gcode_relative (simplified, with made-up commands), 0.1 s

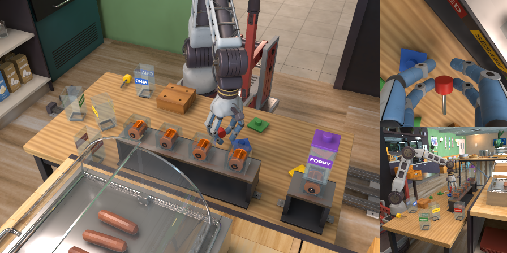R 744 329 80, 7 0 -100, 82 -57 6, 22, tips 18 -19 147, 18 19 147, -18 21 147, -18 -21 147. Base. Camera 1538 699 865, -65 -40 -65, -52 86 -1

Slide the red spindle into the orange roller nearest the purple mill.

G91 G1 X-0.9 Y2.4 Z1.6 A-0.4 B0.3 C4.0 S21.6
